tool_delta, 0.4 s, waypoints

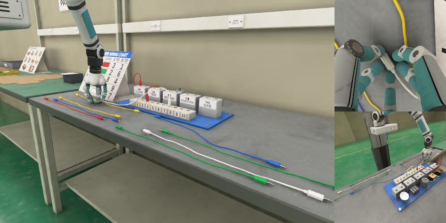R -374 285 1121, -8 100 4, 91 9 -41, 26, tips 0 -28 146, 18 -6 147, 11 14 147, -11 14 147, -18 -6 147. Camera 302, 0 29 96, 100 -2 0

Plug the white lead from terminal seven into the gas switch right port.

R499502503499500500495t500499500i493502500m496495500r501499499l506503500
